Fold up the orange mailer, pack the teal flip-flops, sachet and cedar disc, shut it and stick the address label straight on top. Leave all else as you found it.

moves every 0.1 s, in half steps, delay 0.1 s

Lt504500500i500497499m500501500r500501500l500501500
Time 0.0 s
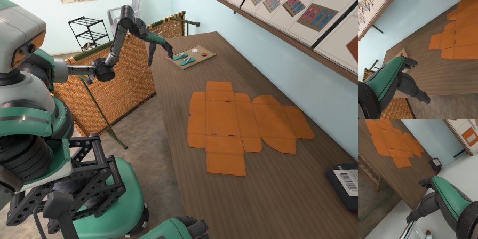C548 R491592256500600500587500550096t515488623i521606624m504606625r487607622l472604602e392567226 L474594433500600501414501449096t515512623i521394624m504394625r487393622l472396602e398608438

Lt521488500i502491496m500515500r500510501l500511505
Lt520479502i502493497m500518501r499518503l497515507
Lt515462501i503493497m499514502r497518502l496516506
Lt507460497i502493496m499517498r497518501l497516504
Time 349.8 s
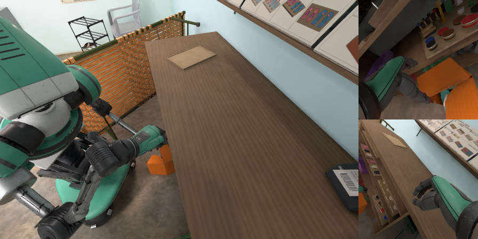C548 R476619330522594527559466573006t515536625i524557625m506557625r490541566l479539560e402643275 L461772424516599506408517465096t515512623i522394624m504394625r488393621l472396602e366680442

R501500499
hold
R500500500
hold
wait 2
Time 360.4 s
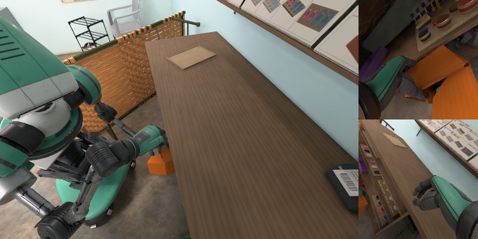C548 R476620330522594527559466573006t515536625i524557625m506557625r490541566l479539560e402643275 L462788425514599505407515465084t515503625i521400626m504409625r488408622l472406608e376683432

L503498500495500514500
L501498501495500514500
L499500501494500516500
L499500501494500516500
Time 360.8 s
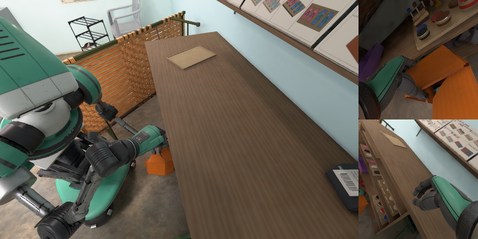C548 R476619330522594527559466573006t515536625i524557625m506557625r490541566l479539560e402643275 L462788425505600502407505465084t515503625i521400626m504408625r488408622l472406608e377683435

L499500499495500512500
L499500499t498480502
hold
hold
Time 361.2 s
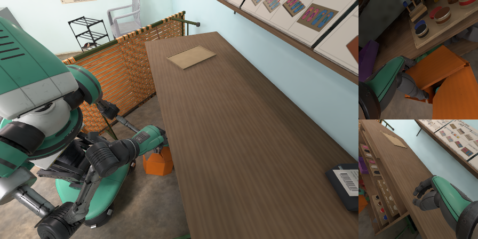C548 R476620330522594527559466573006t515536625i524557625m506557625r490541566l479539560e402643275 L461788425498600499407498465084t515503625i521400626m504409625r488408622l472406608e379682437

L500498500498500509500
L497496500494500516500
L499494501492500517500
L499492501492500517500
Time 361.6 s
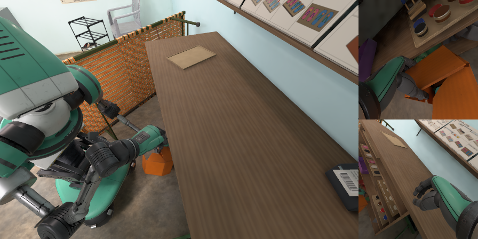C548 R476620330522594527559466573006t515536625i524557625m506557625r490541566l479539560e402643275 L461788424492600497407492465084t515503625i521400626m504409625r488408622l472406608e381681439

L499490499494500519500
L499488499494500519500
L499490501494500516500
L499492501494500513500
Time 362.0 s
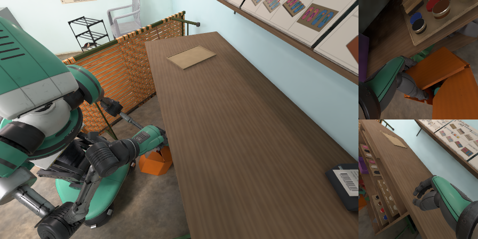C548 R476619330522594527559466573006t515536625i524557625m506557625r490541566l479539560e402643275 L460786424479598492409478465084t515503625i521400626m504409625r488408622l472406608e385680442

L500494500
hold
L499498499499500501500
hold
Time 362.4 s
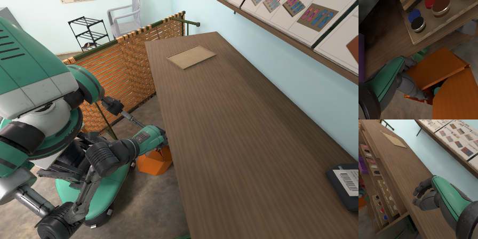C548 R476619330522594527559466573006t515536625i524557625m506557625r490541566l479539560e402643275 L459785424474596490410472466084t515503625i521400626m504409625r488408622l472406608e387679443

hold
L495498493496490504500t498476502i499515503m501512499r500508501
L492498488495478506500t498471502i498518503m501513499
L491498484495472509500t499470501r500509500
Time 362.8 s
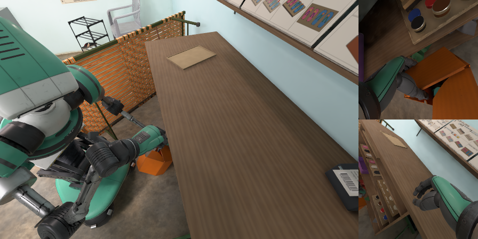C548 R476619330522594527559466573006t515536625i524557625m506557625r490541566l479539560e402643275 L459785423473595488412470464084t515503625i521400626m504409626r488408622l472406608e386679443

L489498482495472509500r501508500
L490498481493472507500
L489498482493474507500
L489498482495474506500
